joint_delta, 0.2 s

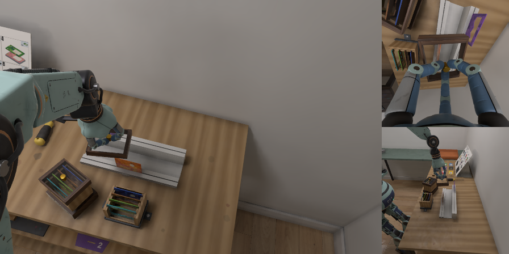R joints -13 17 107 -12 37 37, 493 92 1011, 22 -5 -97, 94 -25 23, 9, tips 0 -11 145, 11 6 147, -11 6 146. Torso joints 285. Base. Camera 97 -197 1701, 59 9 -80, 28 -95 10

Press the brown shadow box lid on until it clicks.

R526446585495481526512t500521486i468484474m532484475
